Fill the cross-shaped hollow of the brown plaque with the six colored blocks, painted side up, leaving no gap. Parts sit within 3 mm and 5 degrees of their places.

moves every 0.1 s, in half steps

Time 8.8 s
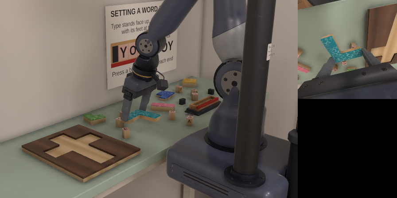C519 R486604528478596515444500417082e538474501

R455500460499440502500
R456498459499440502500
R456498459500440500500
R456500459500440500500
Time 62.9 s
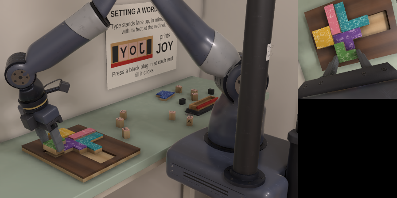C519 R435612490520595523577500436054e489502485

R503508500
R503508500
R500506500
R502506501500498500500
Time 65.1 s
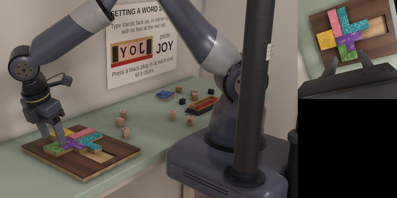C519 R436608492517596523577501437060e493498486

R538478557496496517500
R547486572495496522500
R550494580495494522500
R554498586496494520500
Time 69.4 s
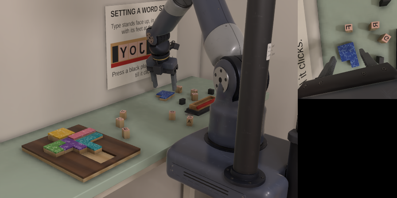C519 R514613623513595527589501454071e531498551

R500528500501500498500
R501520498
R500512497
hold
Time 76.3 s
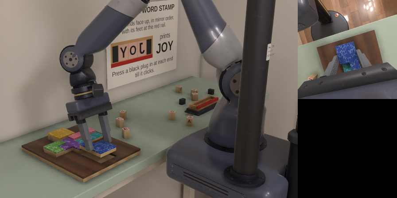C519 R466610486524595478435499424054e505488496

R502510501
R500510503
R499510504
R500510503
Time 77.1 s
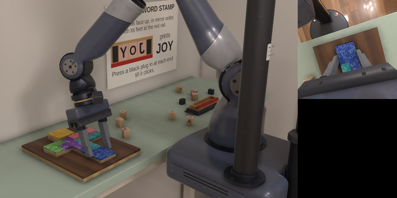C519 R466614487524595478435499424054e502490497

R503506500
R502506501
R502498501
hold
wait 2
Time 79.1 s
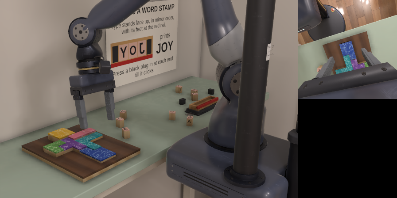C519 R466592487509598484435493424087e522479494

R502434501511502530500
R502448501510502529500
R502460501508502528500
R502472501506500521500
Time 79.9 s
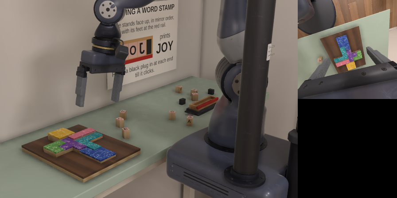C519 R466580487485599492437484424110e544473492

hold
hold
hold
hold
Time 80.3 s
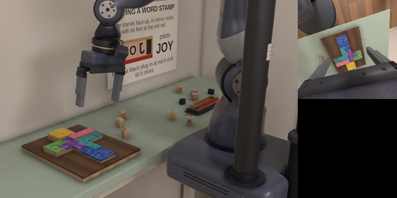C519 R466580487485599492437484424110e544473492

hold
hold
hold
hold
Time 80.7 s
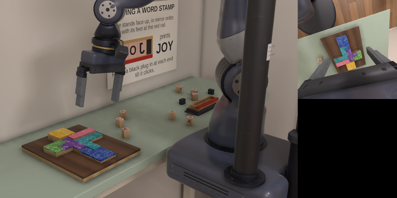C519 R466580487485599492437484424110e544473492

done
